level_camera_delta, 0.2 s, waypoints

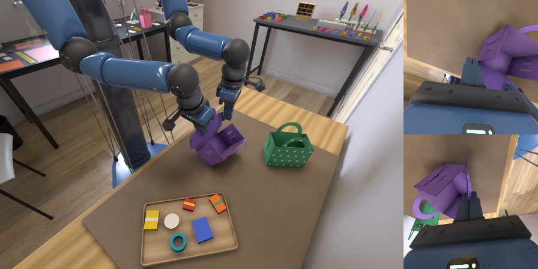R 11 426 464, 22 94 26, -76 0 64, 6. L 102 428 544, 1 100 0, -39 0 -92, 0. Base. Camera 552, 1 69 72, 100 -2 0

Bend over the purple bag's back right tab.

R500500500500500500501 L498500495500533500507 B500500500
